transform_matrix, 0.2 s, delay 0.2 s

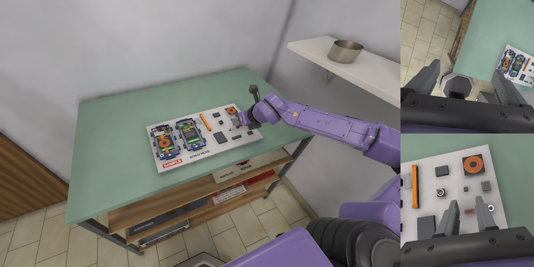R 530 -365 52, 63 0 -78, 0 -100 0, 31. L 506 339 384, 28 -18 -94, 17 -96 23, 94. Base. Head -22 48. Camera 123 -30 529, 62 -25 -74, -37 -93 0
right matrix: 0.776 0.000 0.631 0.530 0.000 -1.000 0.000 -0.365 0.631 0.000 -0.776 0.052; gripper: 0.031
left matrix: 0.945 0.173 0.278 0.506 0.228 -0.958 -0.177 0.339 0.236 0.230 -0.944 0.384; gripper: 0.094
base: 0.000 0.000 0.000
head: -0.384 0.836

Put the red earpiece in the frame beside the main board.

right matrix: 0.776 0.000 0.631 0.529 0.000 -1.000 0.000 -0.364 0.631 0.000 -0.776 0.043
left matrix: 0.945 0.173 0.278 0.506 0.227 -0.958 -0.176 0.339 0.235 0.230 -0.944 0.384
